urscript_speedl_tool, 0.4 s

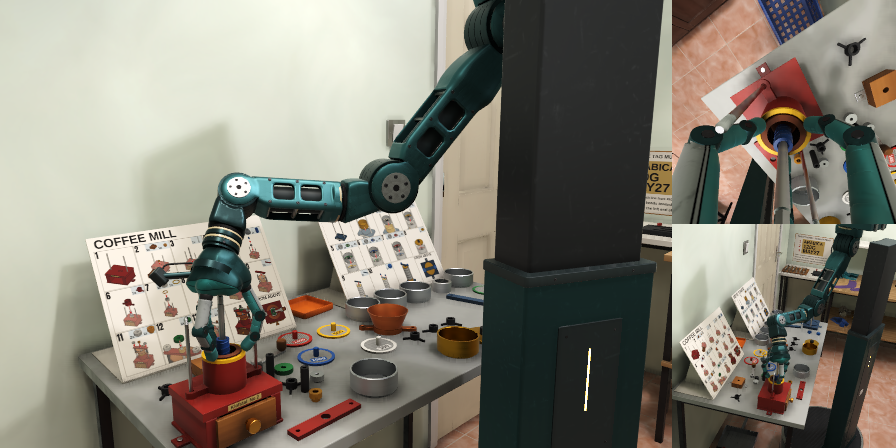R -188 341 803, 0 100 0, 31 0 95, 53, tips 0 -33 151, 31 18 152, -31 18 152. Base. Camera 481, 0 18 98, 100 2 0

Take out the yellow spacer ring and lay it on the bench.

speedl(in_tool([0.000, 0.000, -0.014, 0.00, 0.00, 0.00]), a=5)
rq_move(190)
set_thumb([0.000, 0.000, 0.000])
set_index([0.000, 0.000, 0.000])
set_middle([0.000, 0.000, 0.000])
set_base([0.000, 0.000, 0.000])
